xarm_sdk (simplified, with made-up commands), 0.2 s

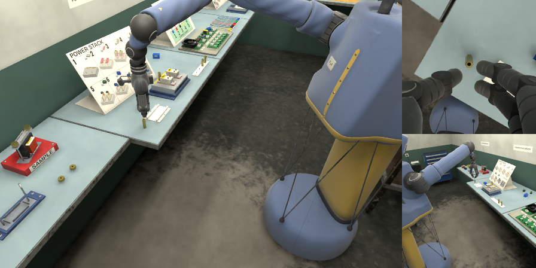R 948 -16 913, 0 0 -100, 10 -100 0, 17, tips 0 -21 177, 15 19 178, -15 19 178. Base. Camera 832 971 1579, -10 -77 -63, -99 11 3
arm.set_servo_cartesian([947.7, -16.1, 913.2, -179.9, 0.0, 5.7])
arm.set_gripper_position(97)
arm.move_thumb(0.0, -20.8, 176.6)
arm.move_index(15.2, 19.3, 178.1)
arm.move_middle(-15.2, 19.0, 178.1)
base.move(0.0, 0.0, 0.0)

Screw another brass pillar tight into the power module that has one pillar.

arm.set_servo_cartesian([940.9, -0.1, 913.1, -179.9, 0.1, 5.7])
arm.set_gripper_position(100)
arm.move_thumb(0.0, -21.3, 176.6)
arm.move_index(15.2, 19.7, 178.2)
arm.move_middle(-15.2, 19.4, 178.3)
base.move(4.8, -13.4, 0.0)
